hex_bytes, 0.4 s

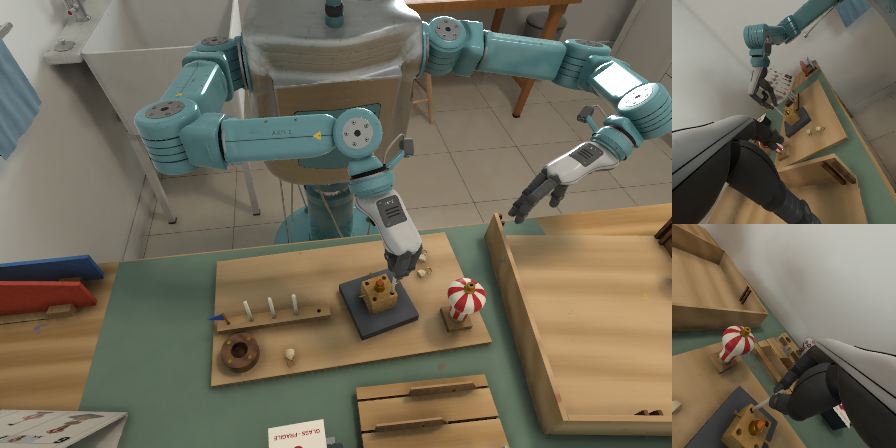R 91 526 356, 4 100 -7, 41 -8 -91, 0, tips 15 38 124, 16 55 126, 6 45 65. L 363 535 496, -23 97 -12, 84 26 47, 96, tips 15 12 123, 21 -106 124, 4 -106 125. Base. Camera 668, -1 76 65, 100 1 0

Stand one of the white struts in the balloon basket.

8047FB8727E5805801FFF800800800800800800800800800800800800800800800000800800800800800800800800800800800800
